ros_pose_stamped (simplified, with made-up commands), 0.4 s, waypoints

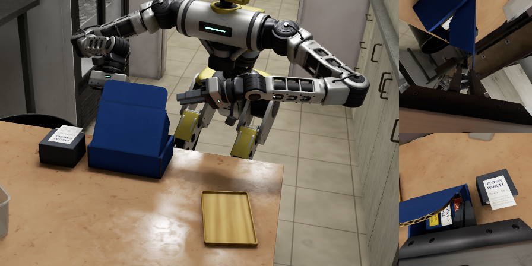R 501 -169 789, 64 17 -75, 24 -97 -2, 2. L 422 54 864, 28 -91 -31, 71 -2 70, 18. Base. Camera 1663 689 1518, -80 -37 -48, -45 89 6
right_pose: {position: {x: 0.5006, y: -0.1686, z: 0.7894}, orientation: {x: -0.928, y: -0.110, z: -0.351, w: 0.051}}
right_gripper: {position: 0.0016}
left_pose: {position: {x: 0.4221, y: 0.0536, z: 0.8644}, orientation: {x: 0.703, y: 0.402, z: -0.130, w: 0.571}}
left_gripper: {position: 0.0176}
base: {forward: 0.0000, left: 0.0000, turn_left: 0.000}

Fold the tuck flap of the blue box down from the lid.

right_pose: {position: {x: 0.5010, y: -0.1685, z: 0.7888}, orientation: {x: -0.928, y: -0.109, z: -0.352, w: 0.050}}
right_gripper: {position: 0.0000}
left_pose: {position: {x: 0.4303, y: 0.0440, z: 0.8744}, orientation: {x: 0.582, y: 0.422, z: -0.227, w: 0.657}}
